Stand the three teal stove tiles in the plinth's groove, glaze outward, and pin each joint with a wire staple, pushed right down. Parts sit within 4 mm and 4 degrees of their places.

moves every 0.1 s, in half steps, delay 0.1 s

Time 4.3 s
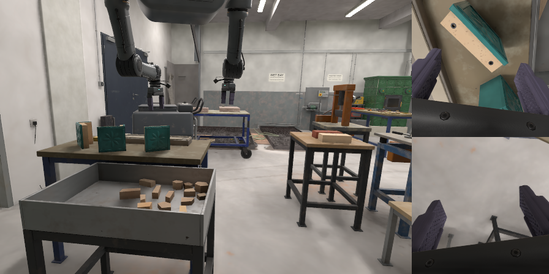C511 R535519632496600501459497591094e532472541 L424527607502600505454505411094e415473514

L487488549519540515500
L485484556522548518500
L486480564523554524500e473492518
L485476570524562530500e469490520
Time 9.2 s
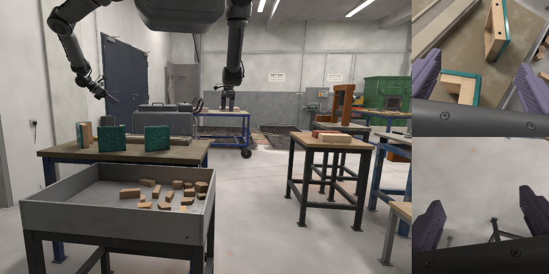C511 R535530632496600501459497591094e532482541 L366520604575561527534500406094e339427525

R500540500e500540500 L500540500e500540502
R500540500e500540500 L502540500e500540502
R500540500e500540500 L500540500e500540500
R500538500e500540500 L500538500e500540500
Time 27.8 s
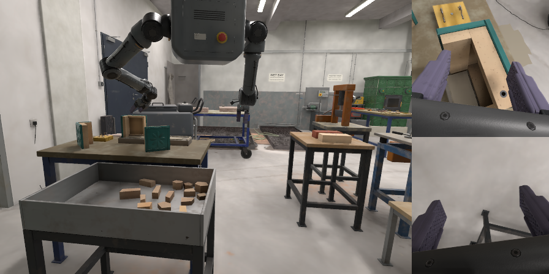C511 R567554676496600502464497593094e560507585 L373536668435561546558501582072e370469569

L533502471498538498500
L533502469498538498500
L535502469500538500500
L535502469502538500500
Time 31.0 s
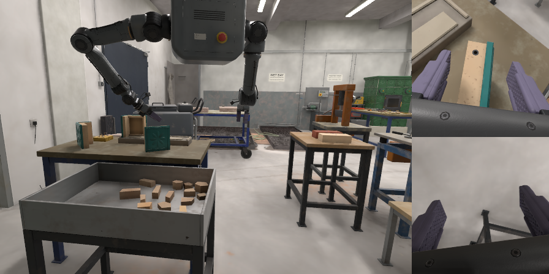C511 R567554676496600502464497593094e560507585 L426544611569562537547500412072e354442542

L500538500
L500538500500502500500
L498534498
L500528498
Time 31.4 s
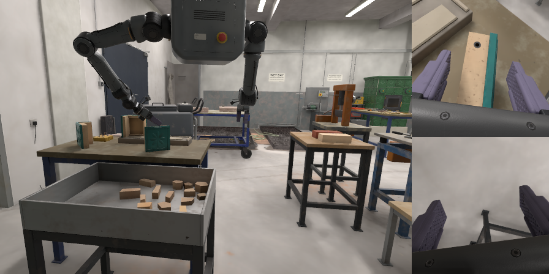C511 R567554676496600502464497593094e560507585 L426551611570562536547500411072e355446546

L500516498
hold
hold
L500500500500500500460
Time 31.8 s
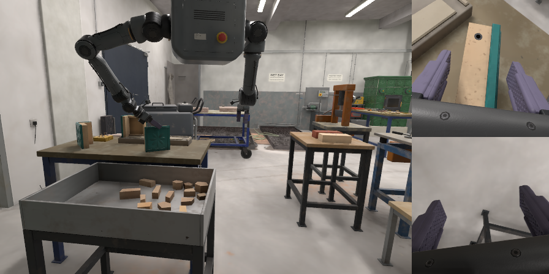C511 R567554676496600502464497593094e560507585 L426555611570562536546500411072e356449547

L500500502500500500460
L500500500500500500460
hold
L500500500500500500460
L500500500500500500460
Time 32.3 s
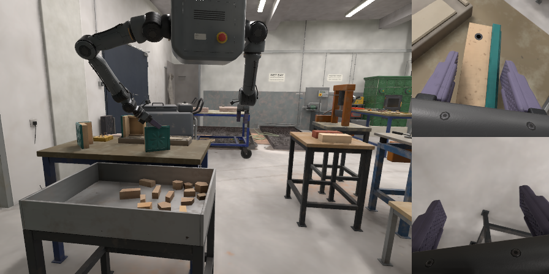C511 R567554676496600502464497593094e560507585 L426555611570562536546500411055e356449547

L500500500500500500490
L500500500500500500490
L500498500500500500490
L500490500
L500478500
L499464504
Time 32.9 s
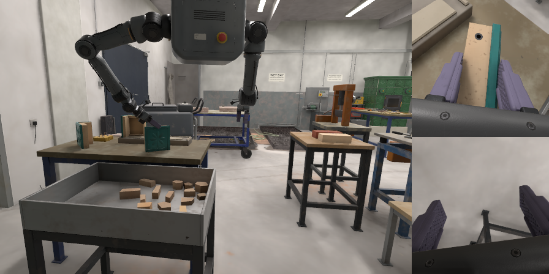C511 R567554676496600502464497593094e560507585 L426555611570562536546500411044e355448547

L499458504
L498448500
L500444500
L498452502
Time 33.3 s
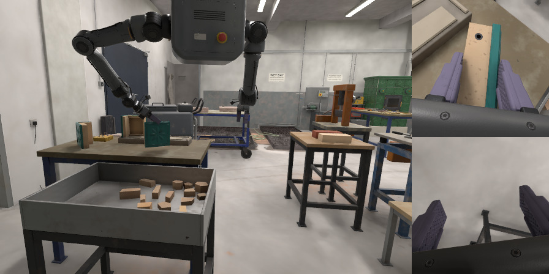C511 R567554676496600502464497593094e560507585 L426548611569562536546500411044e354443543

L500464502
L500478500
hold
hold
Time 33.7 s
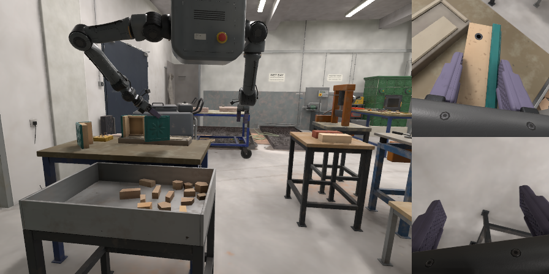C511 R567554676496600502464497593094e560507585 L426539611569562536546500411044e353439539

hold
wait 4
B500497502
B501488508
B502474517
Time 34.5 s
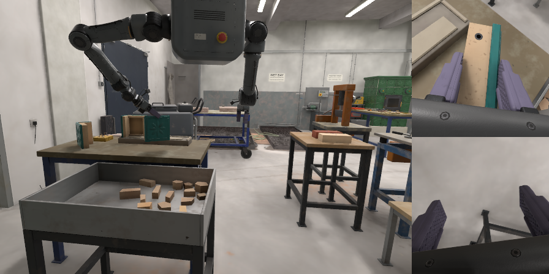C511 R567554676496600502464497593094e560507586 L426539611570562536546500411044e354439539

B503461526
L506498501 B505451532
B506444536
B506440539
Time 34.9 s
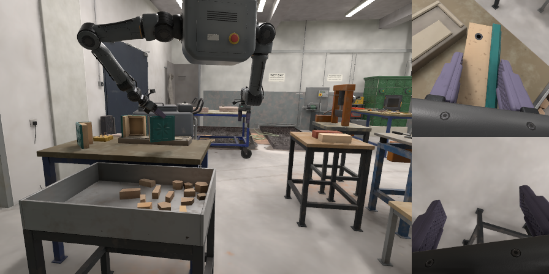C511 R572554684496600501457497590094e571507593 L436539609567562541553500415044e369439532

B507440540
B507443538
B505450533
B504459527
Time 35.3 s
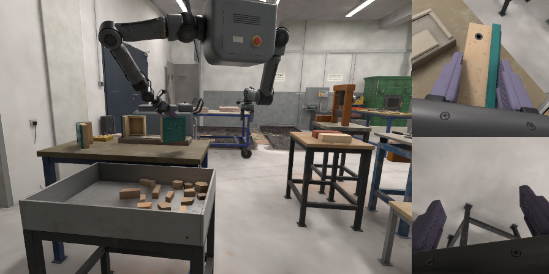C511 R579554699496600501446497584094e590507609 L454539608561562549562500422044e396439524

B503471520
B502484511
hold
hold
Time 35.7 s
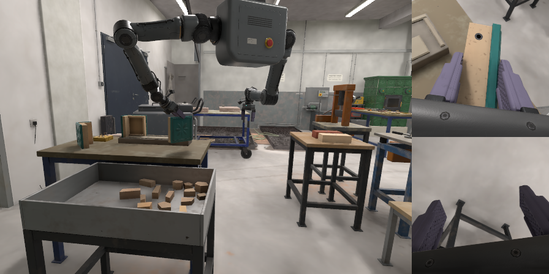C511 R583554707496600501441497581094e598507618 L463539609558562553567500426044e410439521

hold
hold
hold
hold
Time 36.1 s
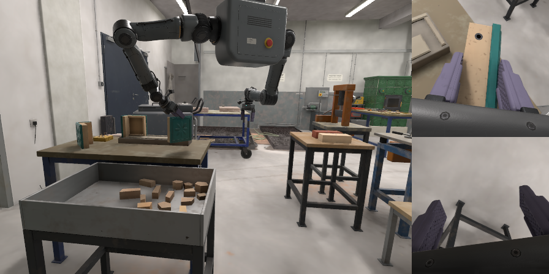C511 R582554707496600501441497581094e598507618 L462539609558562552567500426044e410439521

hold
L490496512500490500500
L481496526500478500500
L475494536500468500500
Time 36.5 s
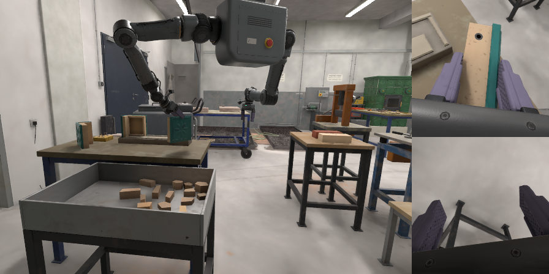C511 R582554707496600501441497581094e598507618 L461539611555562556571500430044e410439521

L471494540500464500500
L470494543500462498500
L470494543500462498500
L469494541502464500500
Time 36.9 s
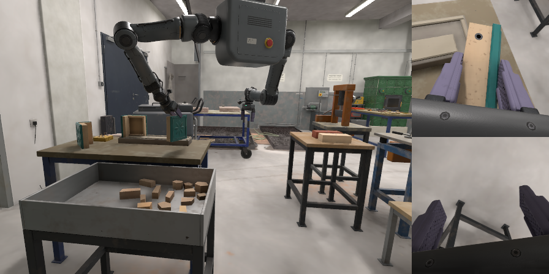C511 R582554707496600501441497581094e598507618 L455538620538562568588500452044e410441521

L469494541502464500500
L471496538500462498500
L469494541500462500500
L469494539500464500500
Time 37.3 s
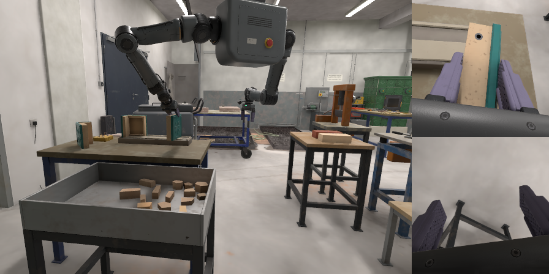C511 R582554707496600501441497581094e598507618 L449538627520562576597500475044e410444524

L469494539500464498500
L469496537500462498500
L469494539502462500500
L471494536502464500500
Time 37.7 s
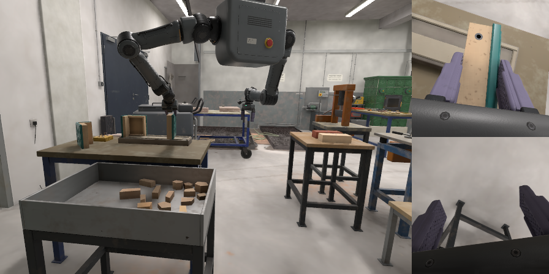C511 R582554707496600501441497581094e598507618 L443538636497563578600500504044e410449530

L471494536500464500500e504524540
L469496537500462500500e505524546
L471496536502462500500
L473496536502464500500
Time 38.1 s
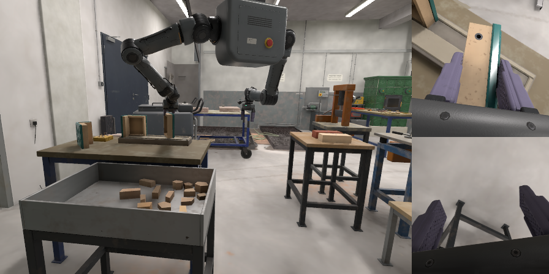C511 R582554707496600501441497581094e598507618 L435537645472563573593501536044e411455539

L470498535500464500500
L470496535502464500500
L472496534502462500500
L472498534500462500500
